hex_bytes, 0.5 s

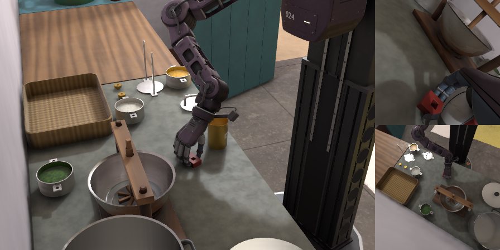R 4 769 996, 0 100 0, -71 0 -70, 28, tips 13 18 105, 17 59 105, 3 57 105, -10 56 102, -23 58 92. Base. Camera 782, -1 55 84, 100 1 0

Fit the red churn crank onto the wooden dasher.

800831651800800800E458449B57077F26FB7958067677CB7FF7D37EB800800800800800800
